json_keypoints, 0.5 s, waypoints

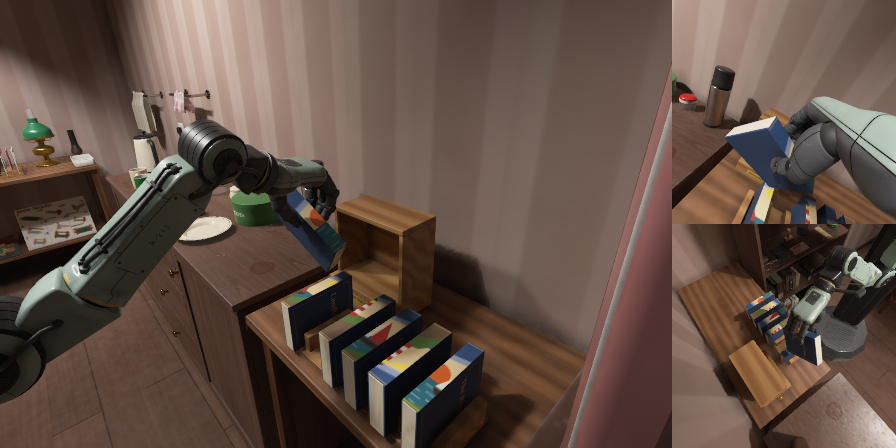R 607 -214 260, 38 9 -92, 88 -33 33, 24, tips 21 35 148, 27 79 150, 5 78 150, -16 77 145. Camera 52 -573 525, 81 42 -40, 44 -90 -6
{"arm": {"points": [562.0, -224.2, 370.6, 587.8, -206.5, 252.6, 627.0, -221.2, 267.3], "thumb": [21.1, 35.5, 148.1], "index": [27.4, 79.5, 150.1], "middle": [5.0, 78.5, 149.6], "ring": [-16.0, 77.0, 145.1]}}

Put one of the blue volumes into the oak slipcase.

{"arm": {"points": [562.2, -195.4, 345.3, 620.5, -177.6, 240.9, 637.8, -199.5, 251.0], "thumb": [20.1, 70.5, 134.1], "index": [26.4, 57.0, 142.7], "middle": [5.5, 68.9, 146.2], "ring": [-16.2, 72.3, 143.9]}}
